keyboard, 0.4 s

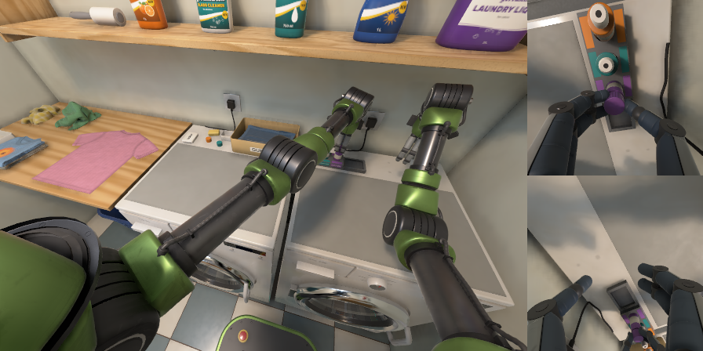R 507 444 530, 0 100 0, -62 0 -79, 64, tips 0 -41 145, 12 40 146, -12 39 146. L 320 495 627, 1 100 1, 50 -2 86, 15, tips 0 17 144, 12 -16 145, -12 -13 145. Base. Camera 584, 0 73 69, 100 0 0

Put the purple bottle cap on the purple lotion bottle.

L> r6 x15
